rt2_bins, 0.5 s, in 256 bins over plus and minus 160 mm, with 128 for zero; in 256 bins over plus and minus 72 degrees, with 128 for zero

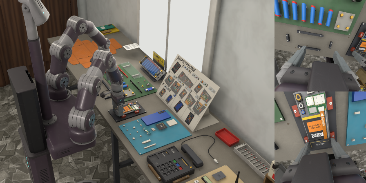R 374 98 30, 0 0 -100, 0 -100 0, 71. L 407 349 134, 0 0 -100, 0 -100 0, 94. Base. Camera -308 -1447 1354, 38 72 -58, 89 -46 0

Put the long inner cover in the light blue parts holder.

0 128 128 134 129 128 129 90 128 128 128 128 128 128 0 128 128 128
